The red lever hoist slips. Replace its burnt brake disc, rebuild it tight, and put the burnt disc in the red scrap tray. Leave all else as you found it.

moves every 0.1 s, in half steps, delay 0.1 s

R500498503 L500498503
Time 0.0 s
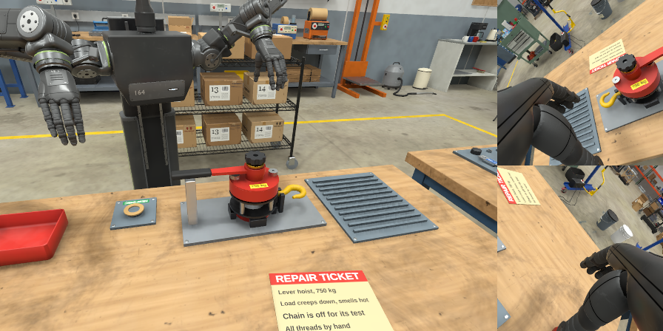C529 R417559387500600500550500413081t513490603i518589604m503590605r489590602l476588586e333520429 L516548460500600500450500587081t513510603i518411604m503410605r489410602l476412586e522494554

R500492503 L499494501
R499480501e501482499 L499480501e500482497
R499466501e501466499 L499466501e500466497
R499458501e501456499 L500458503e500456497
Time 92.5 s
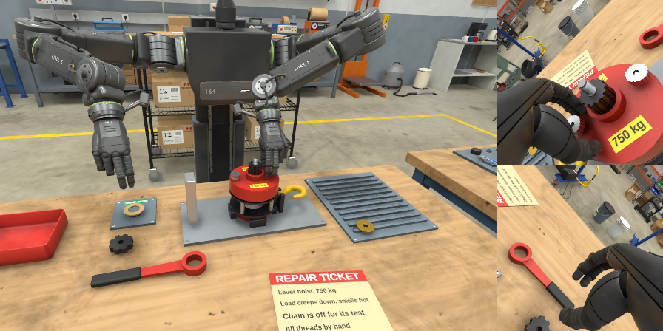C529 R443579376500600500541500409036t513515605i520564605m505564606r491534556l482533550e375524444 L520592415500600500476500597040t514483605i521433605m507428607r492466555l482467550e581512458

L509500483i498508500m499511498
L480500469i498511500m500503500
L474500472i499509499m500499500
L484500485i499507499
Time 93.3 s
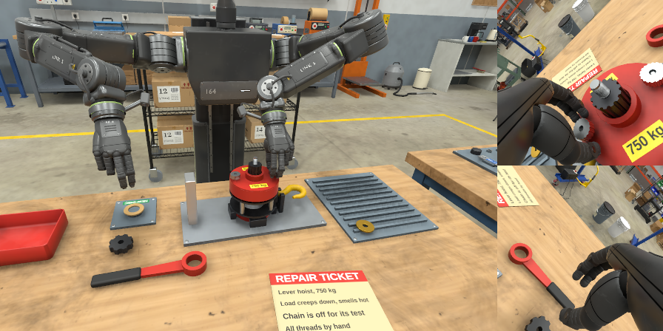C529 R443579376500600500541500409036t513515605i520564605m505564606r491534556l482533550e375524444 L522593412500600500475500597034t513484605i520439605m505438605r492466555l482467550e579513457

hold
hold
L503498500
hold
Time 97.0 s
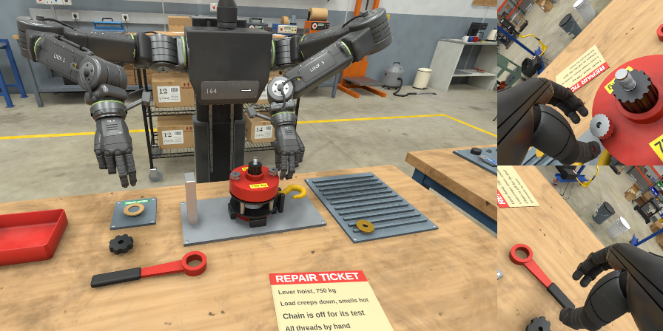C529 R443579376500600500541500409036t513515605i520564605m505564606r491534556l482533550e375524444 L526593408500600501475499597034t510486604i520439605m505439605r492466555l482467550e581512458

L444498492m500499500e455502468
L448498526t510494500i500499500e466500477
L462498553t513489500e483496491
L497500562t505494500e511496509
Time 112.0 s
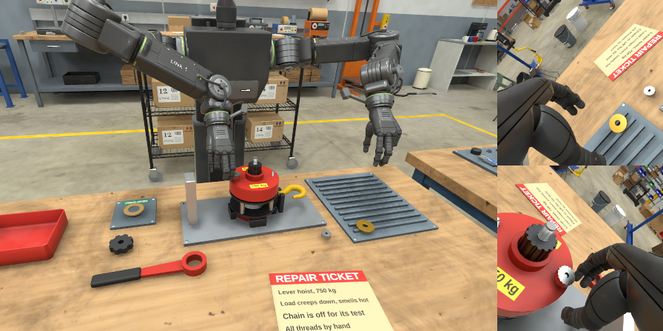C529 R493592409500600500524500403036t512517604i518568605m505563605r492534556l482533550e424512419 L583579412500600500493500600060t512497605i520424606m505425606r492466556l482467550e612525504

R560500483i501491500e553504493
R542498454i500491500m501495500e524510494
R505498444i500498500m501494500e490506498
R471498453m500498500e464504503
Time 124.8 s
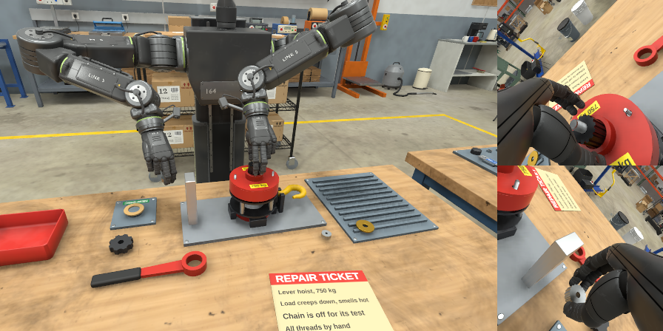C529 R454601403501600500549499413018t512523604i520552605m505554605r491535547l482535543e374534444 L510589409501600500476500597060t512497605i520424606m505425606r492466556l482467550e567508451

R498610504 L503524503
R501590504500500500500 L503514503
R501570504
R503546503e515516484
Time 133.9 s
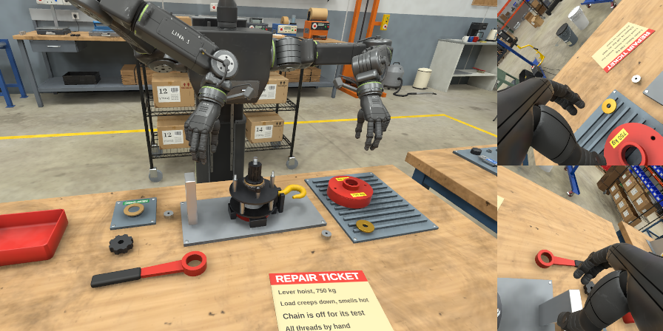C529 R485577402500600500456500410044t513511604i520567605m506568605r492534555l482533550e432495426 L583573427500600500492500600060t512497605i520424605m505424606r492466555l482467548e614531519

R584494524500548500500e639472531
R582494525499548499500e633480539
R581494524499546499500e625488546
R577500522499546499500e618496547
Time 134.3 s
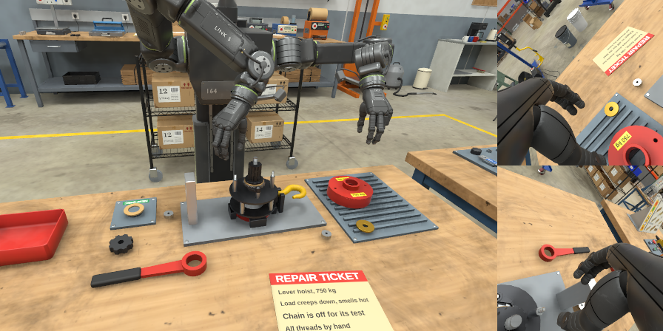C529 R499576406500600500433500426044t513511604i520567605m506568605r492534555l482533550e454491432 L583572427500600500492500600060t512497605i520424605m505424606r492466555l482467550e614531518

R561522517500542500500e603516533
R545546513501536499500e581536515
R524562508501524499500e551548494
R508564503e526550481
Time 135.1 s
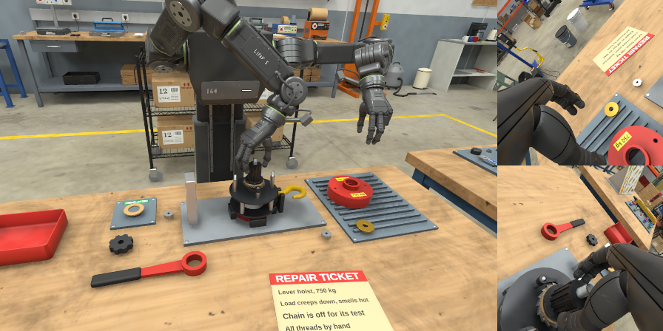C529 R510591408500600500415500447044t513511604i520567605m506568605r492534555l482533550e471502432 L583571427500600500492500600060t512497605i520424605m505424606r492466555l482467550e614531518

Re502516493
hold
R499500501
hold
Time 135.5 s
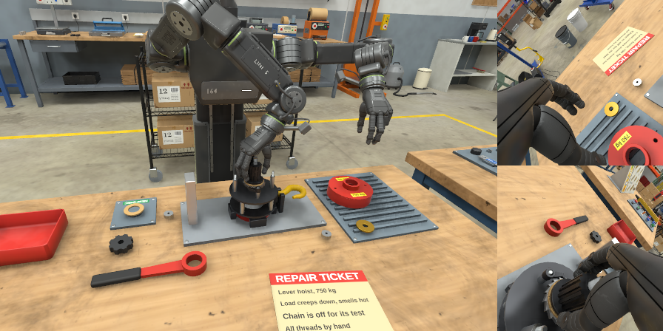C529 R510594409500600500415500447044t513511604i520567605m506568605r492534555l482533550e471504431 L583572427500600500492500600060t512497605i520424605m505424606r492466555l482467550e614531518

Rr500499500
hold
hold
Rr500500501
hold
L496500501
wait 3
R497508500500498500500t500503500i500497500m499497500 L499498501
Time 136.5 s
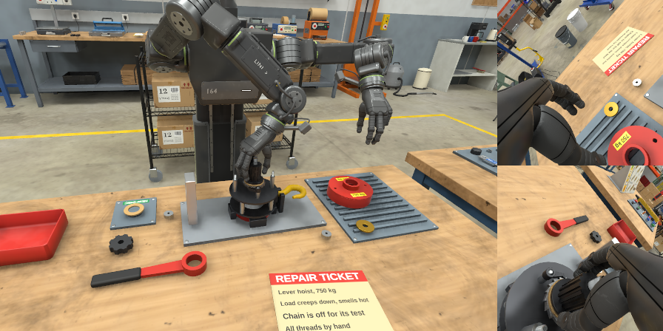C529 R510594409500600500415500447044t513511604i520567605m506568605r492534555l482533550e471504431 L582572427500600500492500600060t512497605i520424605m505424606r492466555l482467550e614531518

R497514500500494500500t500505500i500495500m499495500e499516490
R497516500i500495500m500495500
R497512500500492500500t500505500i500495500m500495500r500500501
R499508501500492500500i500495500m500496500
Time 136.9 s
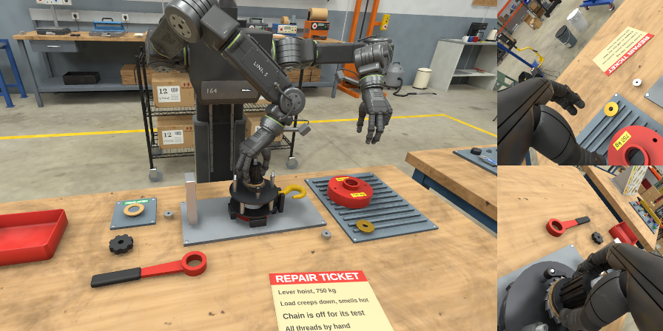C529 R510595409500600499417499445035t513515604i520562605m505563604r492534556l482533550e471505430 L582572427500600500492500600060t512497605i520424605m505424606r492466555l482467550e614530518

R500508500501490499500t499504500i500495500e495508494
R500508500501480499500t499499500i500499500m500496501e488508490
R499508501501466499500e475510482
R499508501501452499500m500496501e466510477
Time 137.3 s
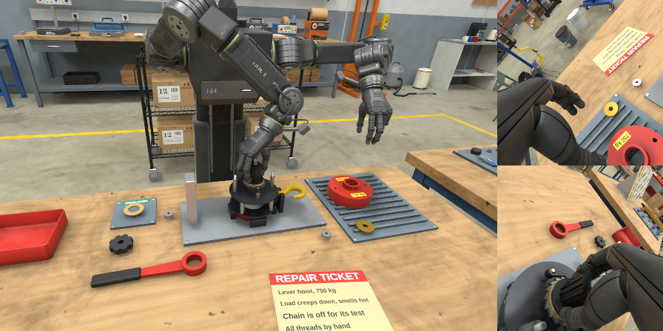C529 R510595408499600499423499437032t513516604i520561606m505559604r492534556l482533550e469505429 L583572427500600500492500600060t512497605i520424605m505424606r492466555l482467550e614531518

R500508503501442499500m501499501e456514472
R500506500501436499500t500513498i499493499m501496499r500500499l500500499e450518469
R501506501501430499500t502526493i499487497m500491497r500500497l500500498
R501506501501420499500t503535487i498481494m500486494l501500498e455492487
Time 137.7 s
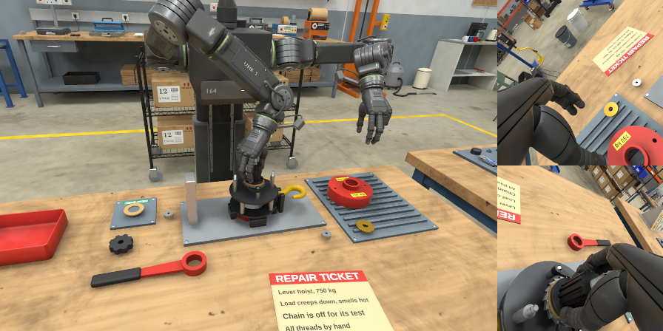C529 R509595408500600499448499414030t514517604i519561605m505557604r492534555l482533549e461507425 L582572427500600500492500600060t512497605i520424605m505424606r492466555l482467550e614531518

R501506501501408499500l501500498
R501506501503394500500r500500498l501501498e420500478
R501506501503380500500r500500498e386534461
R501506501500372500500r500500498l500500498
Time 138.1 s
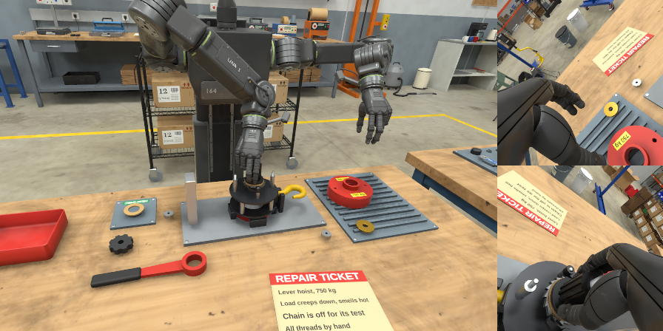C529 R510595408500600500501500400029t516517605i519561605m504556604r492534552l482534547e449506422 L582572427500600500492500600060t512497605i520424605m505424606r492466555l482467550e614531518

R500506503500368500500
R498506504500368500500t502535486m500488495r500500498l500500498e394518491
R498506504501370501500e403524494
R497506506501376501500e421528496
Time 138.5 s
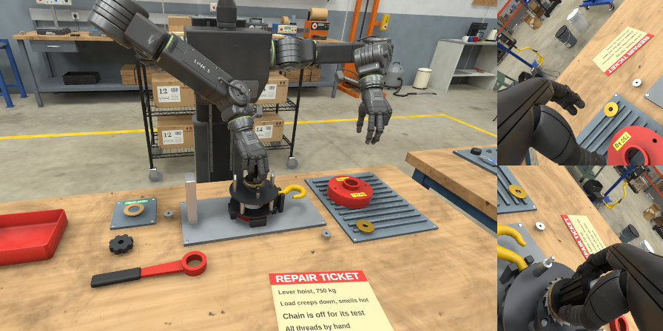C529 R510595408500600500569500427029t515517605i520560605m505556604r492534550l482534545e431509419 L582572427500600500492500600060t512497605i520424605m505424606r492466555l482467550e614531518

R495508507501384501500r500501498l500501498
R495508507500398500500e507472510
R497506503499416499500e500500500
R499506501499430499500
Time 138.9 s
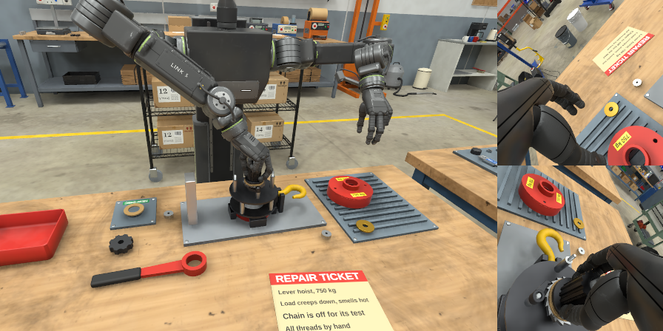C529 R510595408499600500599501484029t514518604i520561605m504557604r492535548l482535543e427508420 L583572427500600500492500600060t512497605i520424605m505424606r492466555l482467550e614531518

R499506501499434499500r500501499e452614474
R497506500500426500500
R496506501500406500500
R496506501500386500500
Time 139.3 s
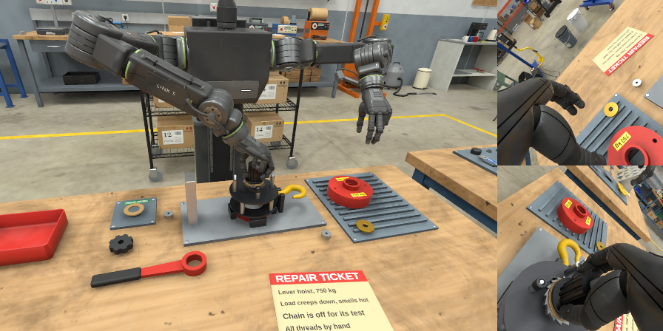C529 R510594408499600499598501520029t515518605i520561605m505557604r492535547l482535543e420525416 L582572427500600500492500600060t512497605i520424605m505424606r492466555l482467550e614531518

R497506503501374499500e554586486
R497506503501388499500
R497506503501426499500
hold
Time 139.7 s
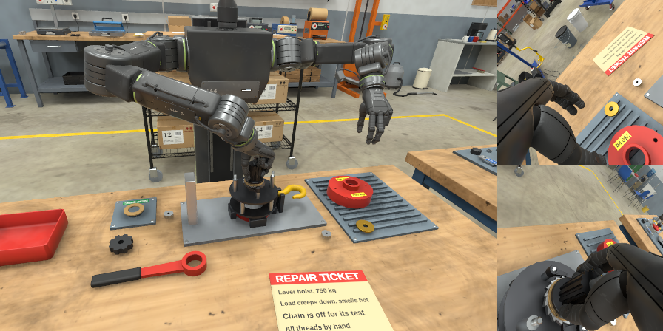C529 R510594408500600500568500573029t515518604i520561605m505557604r492536547l482535543e428536414 L583572427500600500492500600060t512497605i520424605m505424606r492466555l482467550e614531518

hold
hold
hold
R496502501500502500500r500501500
R496498501500506500500t501526492i499486497m500491497r500500501l500500501
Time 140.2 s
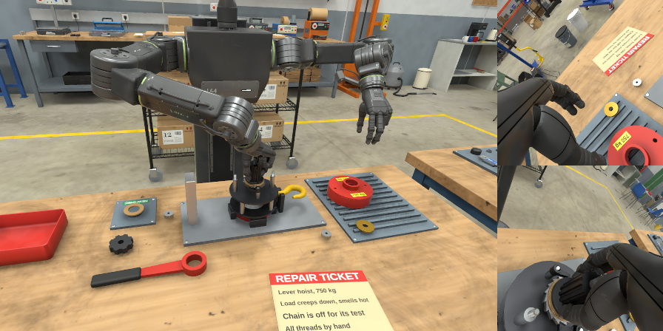C529 R510594408500600500564500577029t515518604i520561605m505557604r492536547l482535543e429537414 L583572427500600500492500600060t512497605i520424605m505424606r492466555l482467550e614531518

R496494501500520500500t499509498i499496499m501501500r500499505l500499502
R497492503500538500500t498495500i500505500m501509501r500499504l501498506
R497492503500574500500t498492500i499506500m501510501r500499506l500499504e450466508
R497494503500604500500t499491500i500507500m500509501r500499504e446440512
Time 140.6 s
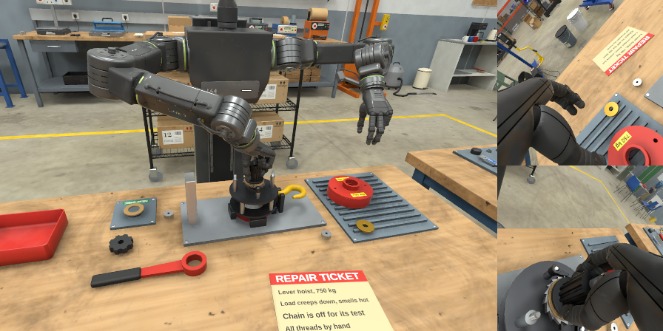C529 R510594408500600500574500567033t513517604i520563605m505562605r492535551l482533547e425535415 L583572427500600500492500600060t512497605i520424605m505424606r492466555l482467550e614531518

R497496503500616500500t499495500i500503500m500504500l500500501
R498496504499610499500t500499500m500501500r500500502l501499502e488388519
R500496503500600497500m500499500
R498496504500588497500e550372528
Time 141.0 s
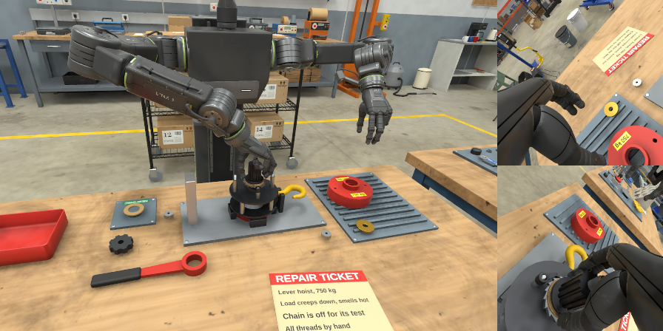C529 R510594408499600499599502511045t512510604i520568605m505568605r492534555l482532549e421518417 L582572427500600500492500600060t512497605i520424605m505424606r492466555l482467550e614531518

R497498506501580499500e529430517
R497498506501574499500l500501501e497502500
R497500503499580499500
R497500503497600497500r500499500
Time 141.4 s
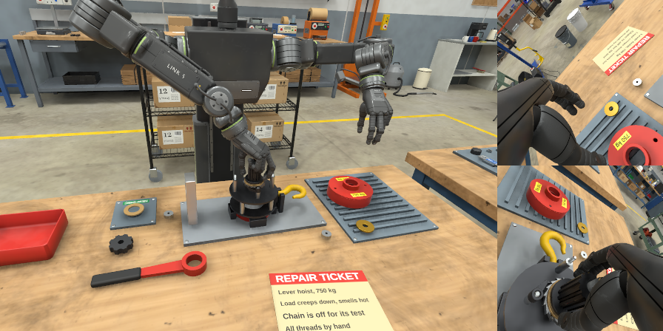C529 R510593409499600501594502466044t512511604i520568605m505568605r492535555l482533550e423512419 L583572427500600500492500600060t512497605i520424605m505424606r492466555l482467550e614531518

R499500501496622498500
R501498501496636498500e576524485
R503498500497642500500e613486497
R501498501497644500500e646446518
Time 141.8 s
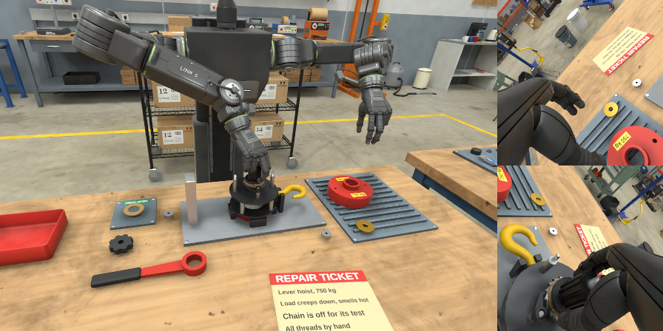C529 R510594409500600501552501415044t512511604i520568605m505568605r492534555l482533550e432517416 L582572427500600500492500600060t512497605i520424605m505424606r492466555l482467550e614531518

R500498503499646501500e665424542
R499498501497646503500e664428556
R499496501497646503500e645458555
R499496501498646504500e628476557
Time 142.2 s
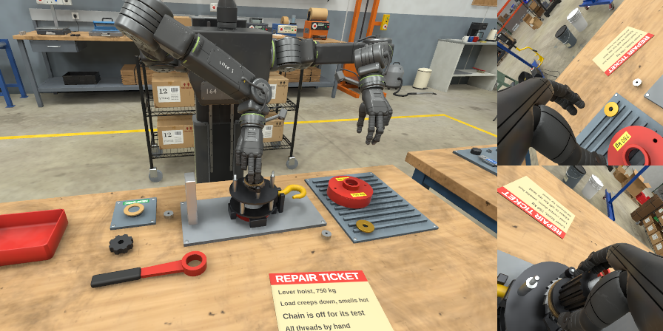C529 R510594408501600501473501404044t512511604i520568605m505568605r492534555l482533550e456506423 L583572427500600500492500600060t512497605i520424605m505424606r492466555l482467550e614531518

R498496504500634503500e611486556
R501498504500594503500
R504496504499550501500r499500501
hold
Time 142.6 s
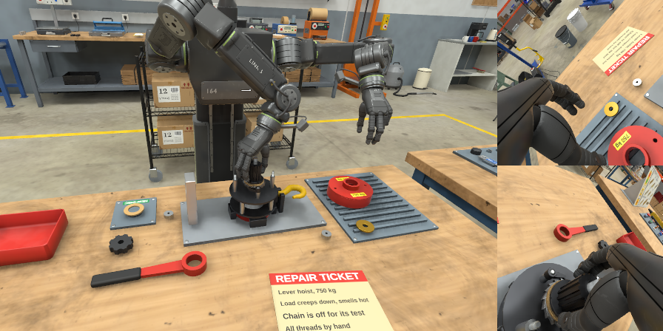C529 R510593408501600499418500443044t512511604i520568605m505568605r492534555l482533550e470504430 L583572427500600500492500600060t512497605i520424605m505424606r492466555l482467550e614531518

R499500501501506501500
hold
hold
Rt500501500m500499500r501500500
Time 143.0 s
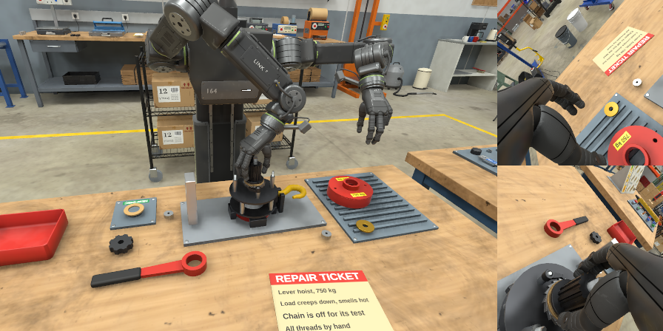C529 R510593408500600499415500447044t512511604i520568605m505568605r491534556l482533551e471504430 L583572427500600500492500600060t512497605i520424605m505424606r492466555l482467550e614531518

R497500503500498500500t500505500i500495500m500495500
R497500503500494500500m500495500
R499500501500492500500t500505500i500495500m500495500
R499500501500492500500t500504500i500495500m500495500
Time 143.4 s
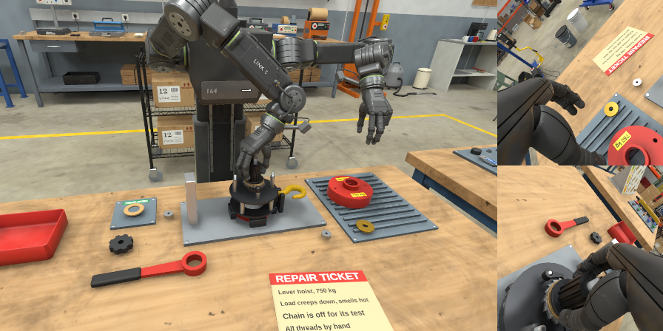C529 R510593409500600500417500445035t513515604i520563605m505563605r492534555l482533550e470504430 L583572427500600500492500600060t512497605i520424605m505424606r492466555l482467550e614531518

R499500501500494500500t500504500i500495500m500495500
R497500500500492500500t500504500i500495500m500497500
R499500501500480500500t500504500i500500499m500500499e488502492
R499500501500462500500t500507498i499497499m500496498l500500499e474506483
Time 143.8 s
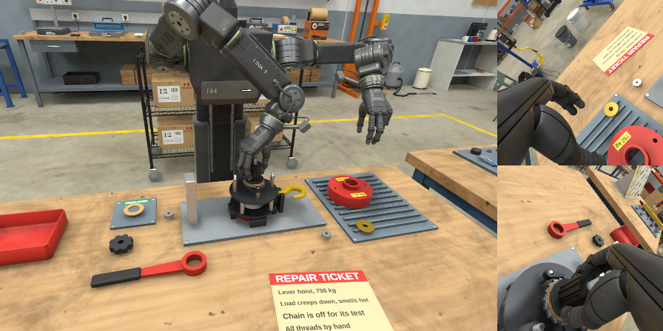C529 R510593409500600499420500440030t513518605i520560605m505561606r492534555l482533550e470504430 L583572427500600500492500600060t512497605i520424605m505424606r492466555l482467550e614531518

R496502501501426501500t501514496i499493498m500492497r500500498l500500498e444514465
R497500500500394500500t501520494i499488497m500488496
R497500500501370499500t500517496i499490498m500490497r500500498l501500498
R499498501501360499500t500520494i499490498r500500498l501500498e397492470
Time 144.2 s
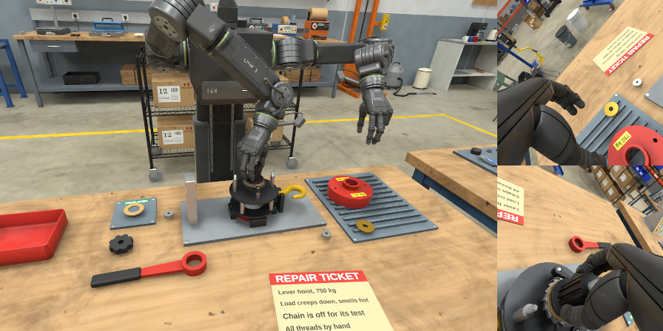C529 R510593408500600500459500409027t513518604i520558605m505558605r492534553l482533548e460504426 L583572427500600500492500600060t512497605i520424605m505424606r492466555l482467550e614531518

R498498504501356499500i499492498r500500498e368530456
R497498503500356500500r500500498l500500498e352546456
R497498503499356499500i499491498r500500498l500500498
R496498501499356499500
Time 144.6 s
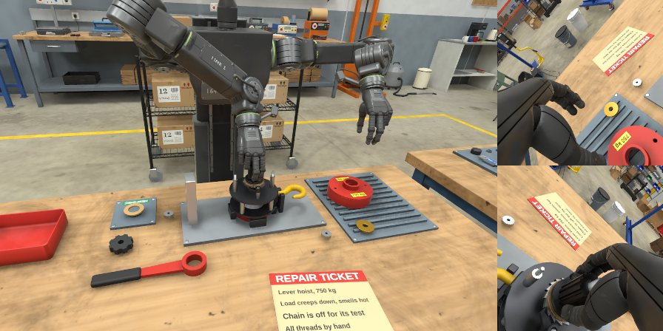C529 R510593409499600500539501408027t513519604i520558605m505559605r492533551l482533546e438508419 L582572427500600500492500600060t512497605i520424605m505424606r492466555l482467550e614531518

R497500503500358500500r500500498l500500498e404514498
R496500504503362500500e444492507
R497500503503382497500e488470514
R499498499500406494500t501518495m500489497r500501499l500501499e498482507
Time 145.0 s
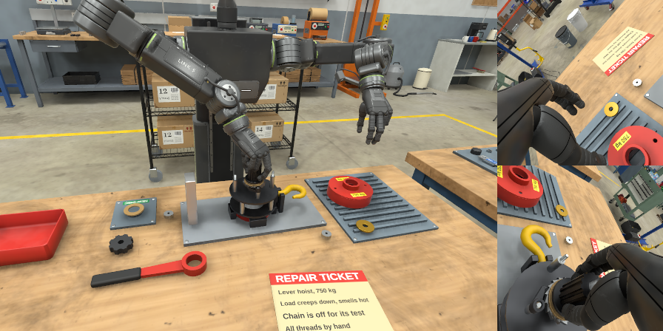C529 R510593409497600501593503463027t512520604i520559605m505560605r492533549l482533544e427507420 L583572427500600500492500600060t512497605i520424605m505424606r492466555l482467550e614531518

R501498499497426494500
R500498500499436496500e449600474
R499498499501426499500
R496500498503402500500m500491497r499501499l500501499
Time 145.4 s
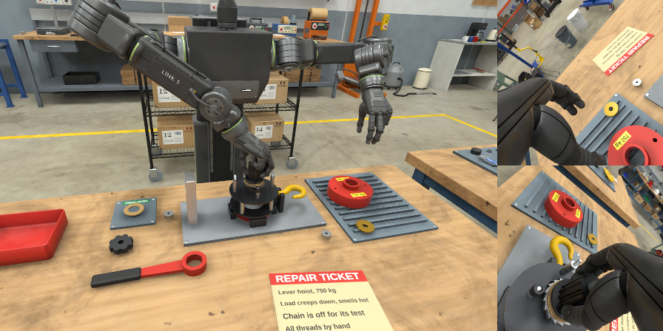C529 R510593409499600499600501503027t513519604i520558605m505558605r492534548l482534544e421517418 L582572427500600500492500600060t512497605i520424605m505424606r492466555l482467550e614531518

R497498500503376500500
R497498503501362499500
R499498501503376497500e571566486
R499498501503418497500
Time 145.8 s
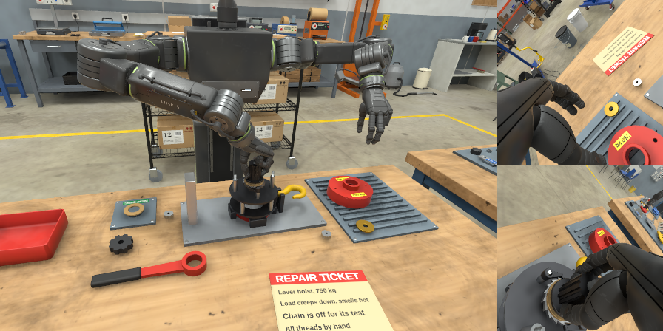C529 R510593408500600499569501573027t514519604i520559605m505559605r491535547l482535543e426535414 L583572427500600500492500600060t512497605i520424605m505424606r492466555l482467550e614531518

hold
Rt498519494r500501499
hold
Rt497513497i499493499m500494499
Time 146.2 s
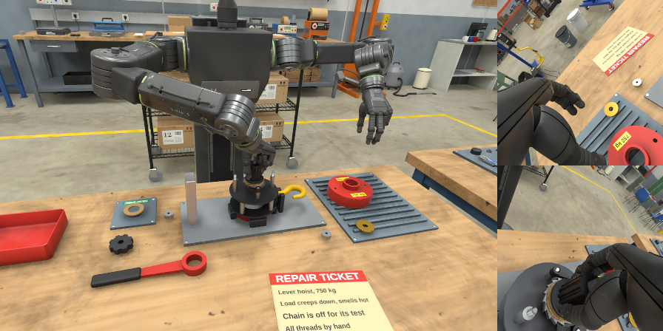C529 R510593409500600500561500579027t514519604i520559605m505559605r491536547l482535543e430536414 L582572427500600500492500600060t512497605i520424605m505424606r492466555l482467550e614531518

Rt498510498i499495499m500495499
R499498501500502500500t499504499i500498499m500498499
R499500501500506500500t501500500i500500499m500500499
R499500501500520500500t500499500i500501500m500501500
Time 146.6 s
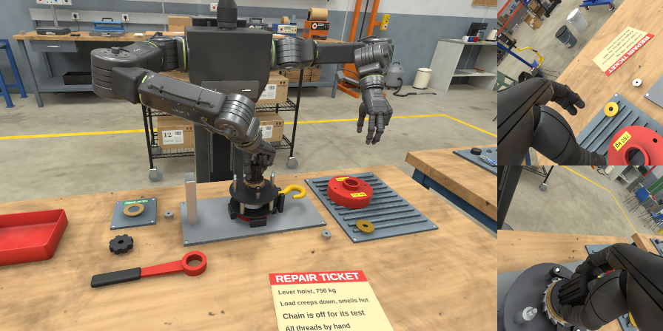C529 R510593409500600500562500578029t514518604i521560605m505560605r491536547l482535543e430536414 L583572427500600500492500600060t512497605i520424605m505424606r492466555l482467550e614531518

R497500503500536500500t500499500i500502500m500502500e473490503
R497500503500566500500t500498500i500502500m500502500
R497500503500594500500t500496500i500505500m500505500r500499501l500500501e444454510
R497498503499612499500t500494500i499506500m500506500r500498503l500499503
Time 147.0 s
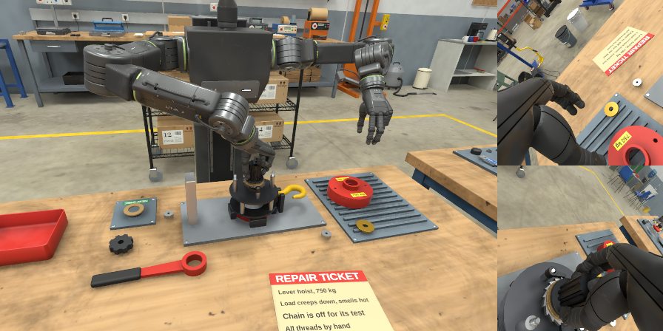C529 R510593408499600500583501555035t514515604i521562605m505563605r491536547l482535543e423533415 L583572427500600500492500600060t512497605i520424605m505424606r492466555l482467550e614531518

R497496503499618499500t499495500r500499505
R499496501500610497500r500499504l501498504e506378522
R498496504500598497500t499499500l500499502e529384523
R497498506500586497500r500500502e518436514
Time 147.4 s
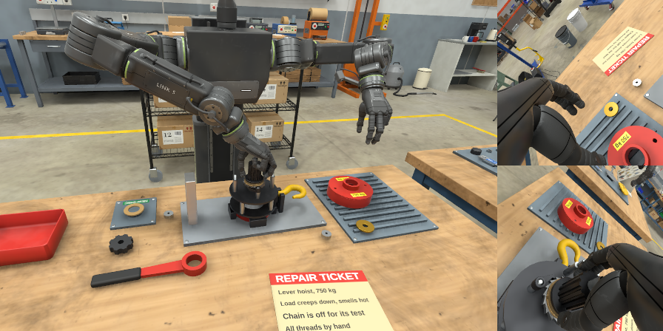C529 R510593408498600499599501488044t513511604i520567605m505567605r492534552l482533547e422515418 L583572427500600500492500600060t512497605i520424605m505424606r492466555l482467550e614531518

R497498508501588499500r500500502l500500501e500502500
R497498503500604497500e498542489
R499498501497620497500r500499503l501500501
R500498500496628496500r500500503l501500501e550534484
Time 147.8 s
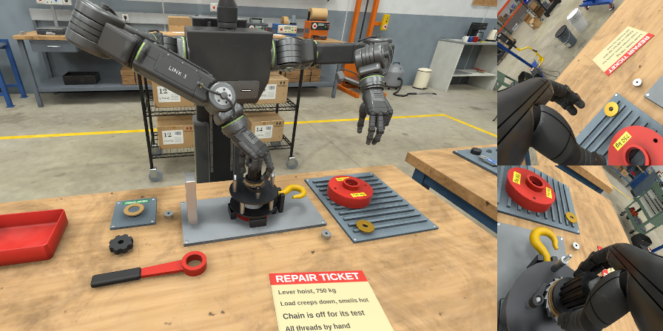C529 R509593409498600501582502443044t513510604i520567605m505567605r492534554l482533548e422517417 L582572427500600500492500600060t512497605i520424605m505424606r492466555l482467550e614531518

R503496500496630498500r500500503l500500501e585508490
R503498500497630500500l500500501e616468503
R501498501499630501500l500500501e643430524
R500498503499630501500e661412546
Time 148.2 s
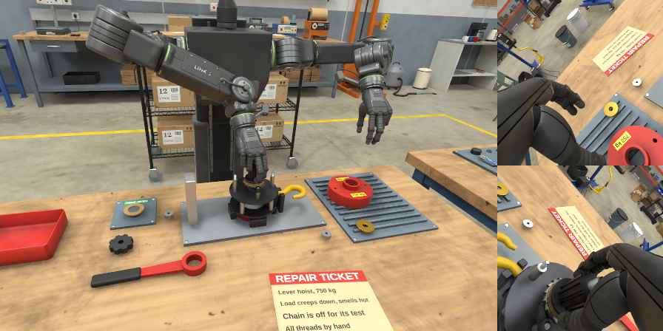C529 R510593409501600501522501403044t513510604i520567605m505567605r492534556l482533549e438514417 L582572427500600500492500600060t512497605i520424605m505424606r492466555l482467550e614531518

R497496503497632503500e657420560
R499496501497632503500
R499496501497632503500e611486545
R497498503500630503500r500500499e604492549
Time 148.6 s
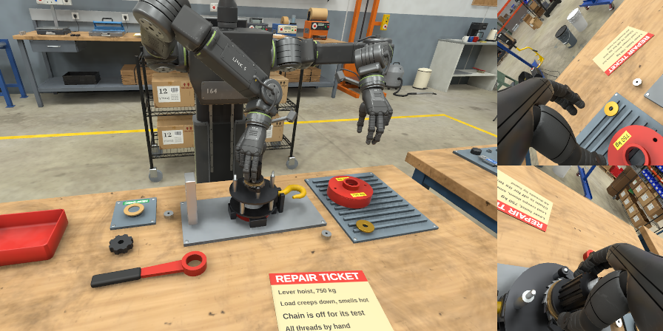C529 R510593408501600500450500413044t513510604i520567605m505567605r491534557l482533550e460505425 L583572427500600500492500600060t512497605i520424605m505424606r492466555l482467550e614531518

R500498503501608501500e590490548
R503498506501570501500
hold
hold
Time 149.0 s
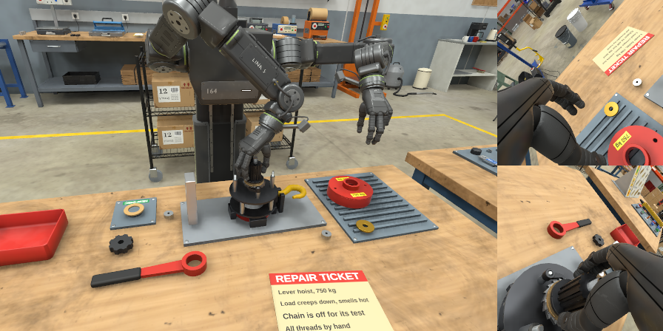C529 R510593409501600499416500446044t513510604i520567605m505567605r491534556l482533550e470503431 L583572427500600500492500600060t512497605i520424605m505424606r492466555l482467550e614531518

R499500501r501499499
hold
Rt500503500i500498500m500497500
R499500501500498500500t500505500i500495500m500495500
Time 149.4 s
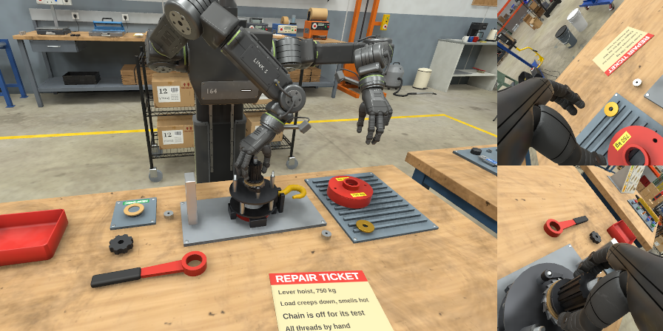C529 R510593409500600500415500447043t513511604i520567605m505567605r492533555l482533550e471504431 L582572427500600500492500600060t512497605i520424605m505424606r492466555l482467550e614531518

R499500501500496500500t500505500m500495500r499500501
R499500501500494500500t500505500i500495500m500495500
R499500501500492500500t500504500i500496500m500495500
R499500501500492500500t500504500i500496500m500495500
